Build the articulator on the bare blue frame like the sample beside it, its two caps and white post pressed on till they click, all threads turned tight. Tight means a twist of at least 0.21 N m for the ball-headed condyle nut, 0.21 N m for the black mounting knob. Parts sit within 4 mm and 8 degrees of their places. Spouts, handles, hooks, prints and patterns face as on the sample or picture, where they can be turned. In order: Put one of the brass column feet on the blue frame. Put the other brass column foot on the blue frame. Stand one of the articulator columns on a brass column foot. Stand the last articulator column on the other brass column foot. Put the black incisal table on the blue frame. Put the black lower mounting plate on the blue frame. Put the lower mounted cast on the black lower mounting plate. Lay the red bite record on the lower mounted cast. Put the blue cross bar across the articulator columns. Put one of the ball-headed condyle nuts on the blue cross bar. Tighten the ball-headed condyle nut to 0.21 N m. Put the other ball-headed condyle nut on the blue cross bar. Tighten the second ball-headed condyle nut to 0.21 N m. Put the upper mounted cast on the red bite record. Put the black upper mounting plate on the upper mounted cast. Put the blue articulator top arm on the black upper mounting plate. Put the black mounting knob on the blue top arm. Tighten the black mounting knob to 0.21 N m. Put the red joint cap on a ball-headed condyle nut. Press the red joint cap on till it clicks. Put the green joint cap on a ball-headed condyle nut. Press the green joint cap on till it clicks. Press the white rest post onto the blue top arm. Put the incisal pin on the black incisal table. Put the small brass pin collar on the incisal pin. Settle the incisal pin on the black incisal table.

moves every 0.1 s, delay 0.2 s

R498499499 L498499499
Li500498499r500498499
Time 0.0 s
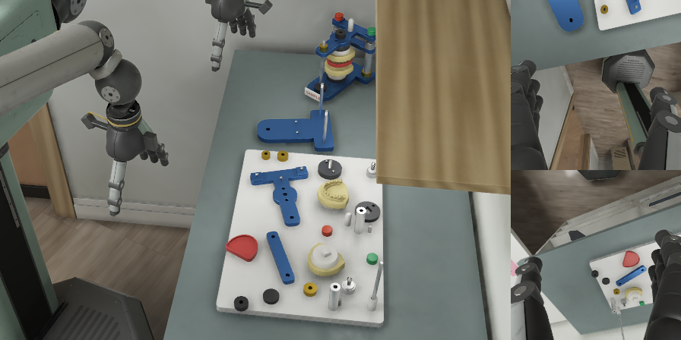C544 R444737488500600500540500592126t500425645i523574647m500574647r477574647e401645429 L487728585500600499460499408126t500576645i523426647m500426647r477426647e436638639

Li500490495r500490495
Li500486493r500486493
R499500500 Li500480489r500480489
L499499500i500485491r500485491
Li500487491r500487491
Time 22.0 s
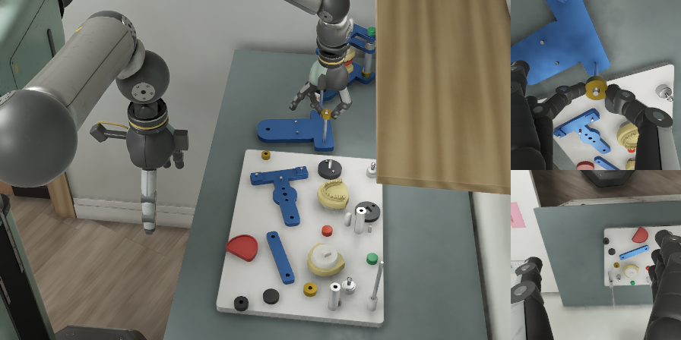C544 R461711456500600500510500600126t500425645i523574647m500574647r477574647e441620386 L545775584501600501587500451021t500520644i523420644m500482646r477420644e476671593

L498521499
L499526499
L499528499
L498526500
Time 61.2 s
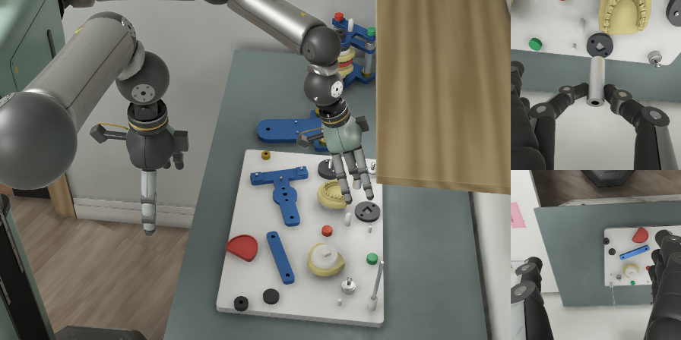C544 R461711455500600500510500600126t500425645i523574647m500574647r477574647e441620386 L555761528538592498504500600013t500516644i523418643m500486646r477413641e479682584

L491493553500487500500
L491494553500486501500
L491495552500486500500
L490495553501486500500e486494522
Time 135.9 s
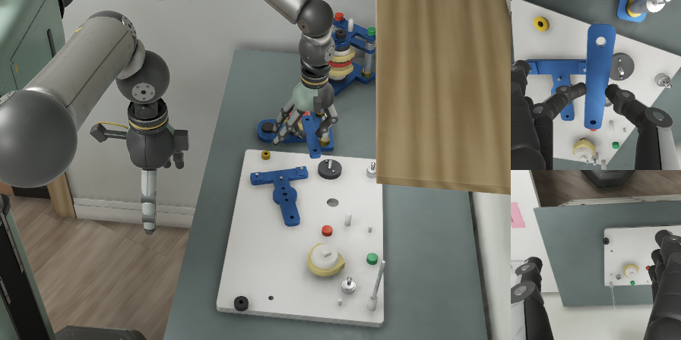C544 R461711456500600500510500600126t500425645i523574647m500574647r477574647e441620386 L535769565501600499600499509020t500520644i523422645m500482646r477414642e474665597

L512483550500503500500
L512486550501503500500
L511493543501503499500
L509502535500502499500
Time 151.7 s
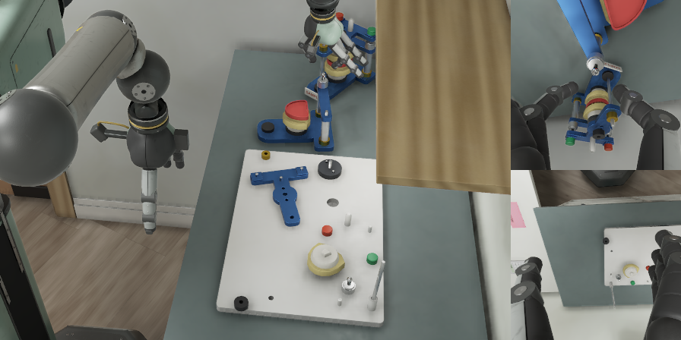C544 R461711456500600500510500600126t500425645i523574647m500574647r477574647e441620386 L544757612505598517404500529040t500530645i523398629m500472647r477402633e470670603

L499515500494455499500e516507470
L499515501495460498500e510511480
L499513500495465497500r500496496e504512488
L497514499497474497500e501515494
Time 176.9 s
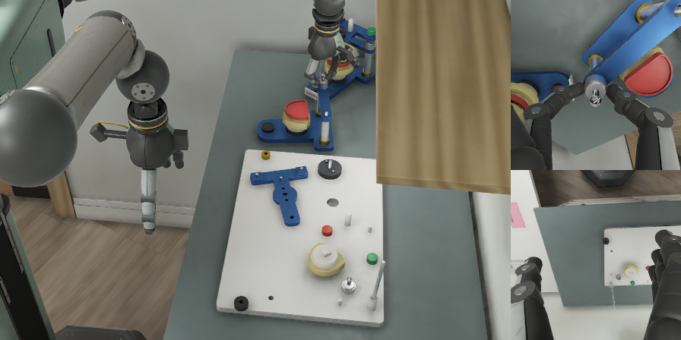C544 R461711456500600500510500600126t500425645i523574647m500574647r477574647e441620386 L544773612500600500416500446021t500520644i523401632m500481646r477401631e475678594

L497498499499556500500i500506505r500506505
L497499498500556500500i500507505r500507505
L497498498500557500500i500507504r500507504
L497498499500557500500i500507504r500507504e503500496
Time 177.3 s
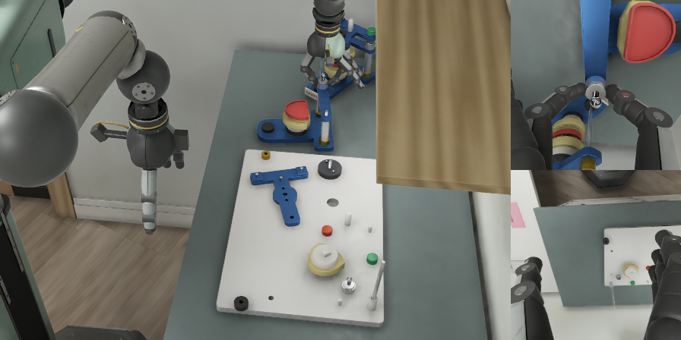C544 R461711456500600500510500600126t500425645i523574647m500574647r477574647e441620386 L544773612500600500404500527020t500520644i523408638m500482646r477408637e475673596

L497498499500557500500i500507504r500507504
L497498498500557500500i500507504r500507504e503504495
L497498498500556500500i500507503r500507504
L497498499500557500500e503504495
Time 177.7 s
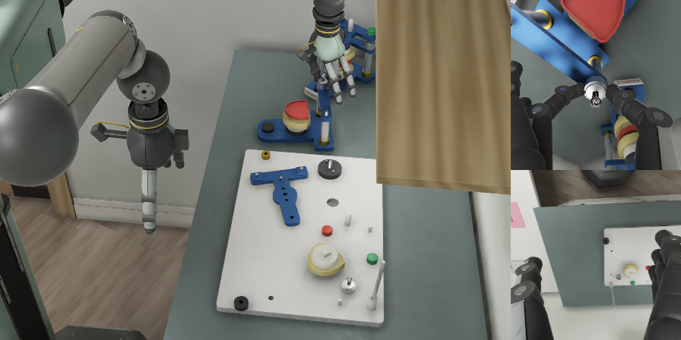C544 R461711456500600500510500600126t500425645i523574647m500574647r477574647e441620386 L544773612500600500457500590020t500520644i523416642m500482646r477416642e475672596

L497498499500557501500i500504502r500504502
L497498499500557501500e503502493
L497498498500558500500e502503497
L497498499500557500500e501505496
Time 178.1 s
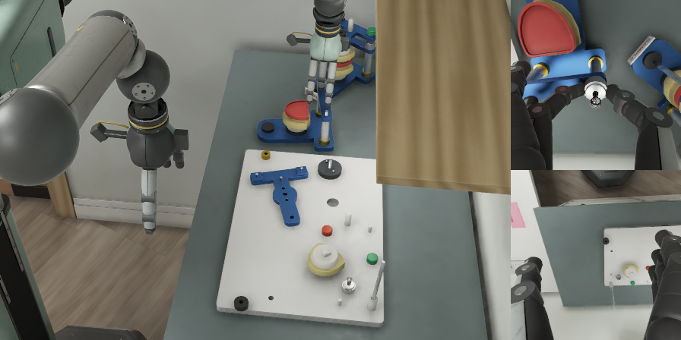C544 R461711456500600500510500600126t500425645i523574647m500574647r477574647e441620386 L544773612499600500541500591020t500520644i523422645m500482646r477421645e475672595

L497499499500557500500
L497498499500556500500e502502497
L497498499500557500500e501504497
L497499499500557500500e501504497
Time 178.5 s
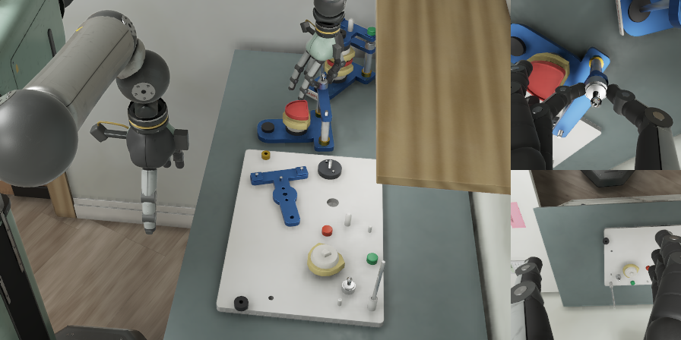C544 R461711456500600500510500600126t500425645i523574647m500574647r477574647e441620386 L544773612500600500596500529020t500520644i523423645m500482646r477422645e475672596

L497499499500558500500e502503497
L497498499500557500500
L497498499500552500500e502505496
L497499499500544500500
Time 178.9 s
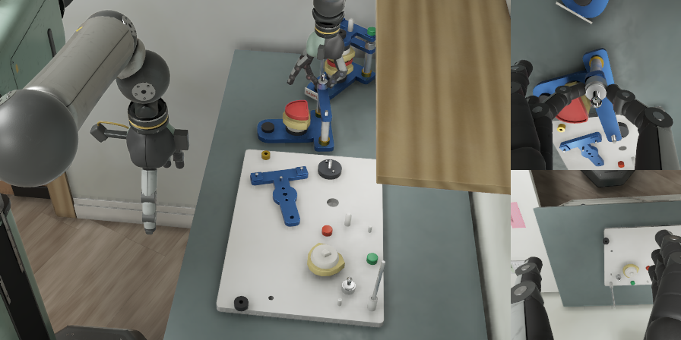C544 R461711456500600500510500600126t500425645i523574647m500574647r477574647e441620386 L544773612500600500585500447020t500520644i523423645m500482646r477422645e474672597

L497499499500527500500
L497498499500510500500
hold
hold
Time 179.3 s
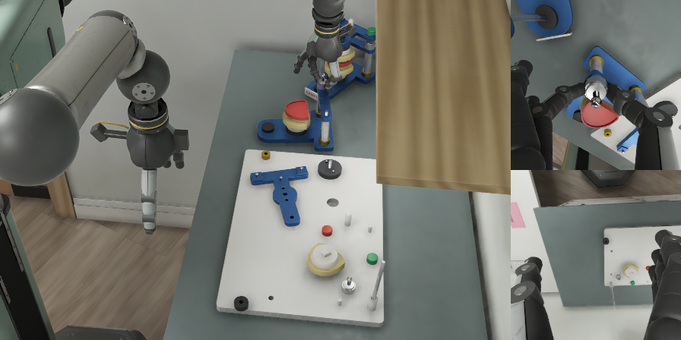C544 R461711456500600500510500600126t500425645i523574647m500574647r477574647e441620386 L544773612501600500555500417020t500520644i523423645m500482646r477422645e474672597

Lt500488496m500517494
L498498499500496500500t500496499m500506498
L498497499500483500500t500501500m500499500
L498497498500468500500
L498498498500455500500t500501500
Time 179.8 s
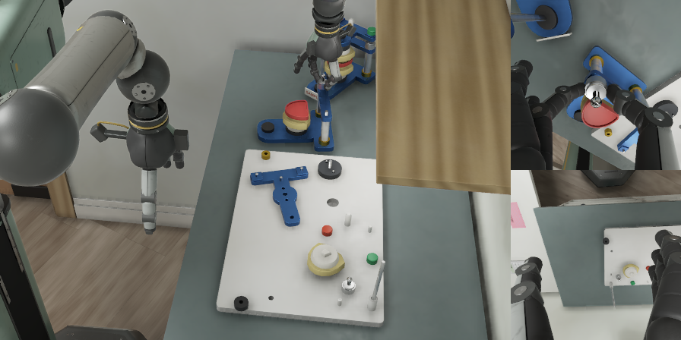C544 R461711456500600500510500600126t500425645i523574647m500574647r477574647e441620386 L544773612500600500560500420022t500521645i523423645m500481646r477422645e475673596

L498498498500447500500m500500499
L497498498500444499500t500502500m500498500
L497498498500443499500t500505500i500492496m500495500r500492496
L497499499500442500500i500486492m500494500r500486492
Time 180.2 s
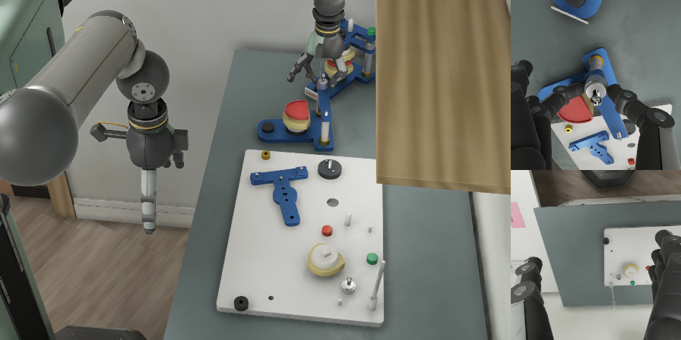C544 R461711456500600500510500600126t500425645i523574647m500574647r477574647e441620386 L544772612500600500597500477025t500523645i523423645m500479646r477422645e475676595

L498499499501442500500t500504500i500481488m500496500r500482488
L498499498501443500500i500485490r500487491e505508488
L497498498500443500500i500489492r500489492e503504493
L496498498500443500500i500493495e502501495
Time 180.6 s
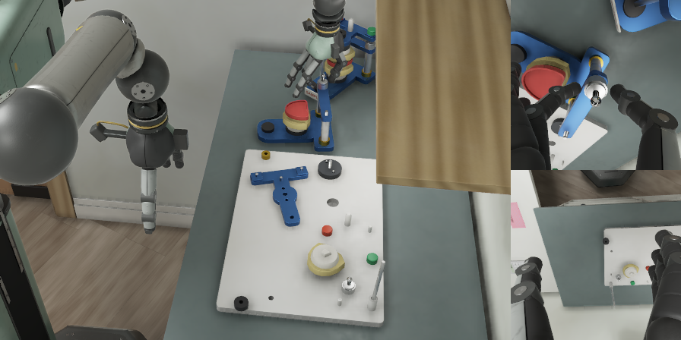C544 R461711456500600500510500600126t500425645i523574647m500574647r477574647e441620386 L544773612500600500580499560035t500527645i523407637m500474646r477407637e476680592

L496497498500442500500i500496496r500495496e502499497
L496498499501443500500e502498497
L497498499501443500500i500499499e502498496
L498498498500443499500e502501496
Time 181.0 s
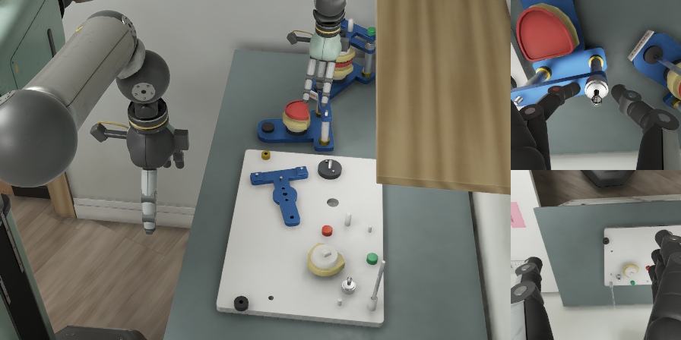C544 R461711456500600500510500600126t500425645i523574647m500574647r477574647e441620386 L544773612500600500507500600036t500528645i523399630m500474646r477398630e476679593

L497499498500442499500e502502497
L496499499500442500500e502501495
L497498499501443500500e503500494
L497498498501442500500e503501494
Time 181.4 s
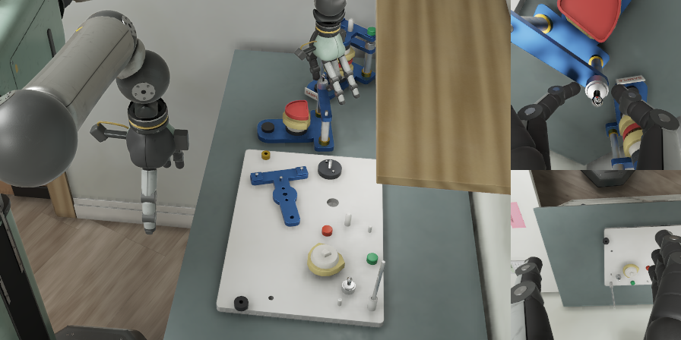C544 R461711456500600500510500600126t500425645i523574647m500574647r477574647e441620386 L544773612500600500428500570036t500528645i523398629m500474646r477398629e476679592

L497498498500442500500e502502493
L497499498500443499500e502503497
L498499498501444499500e501502497
L496499499500448500500e501501497
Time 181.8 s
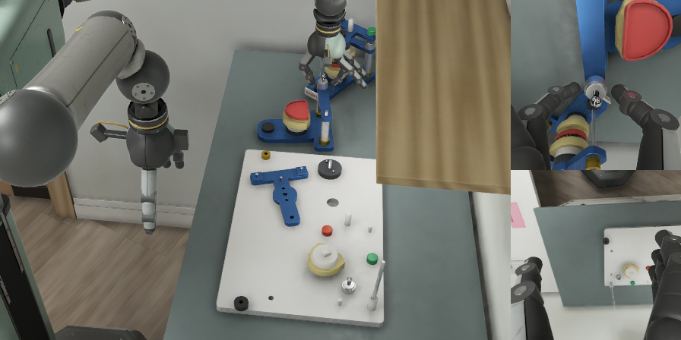C544 R461711456500600500510500600126t500425645i523574647m500574647r477574647e441620386 L544772612499600500400499490036t500528645i523398629m500474646r477398629e476679592

L497498499500455500500e501500496
L497498499500473500500
L497498498500491500500
hold
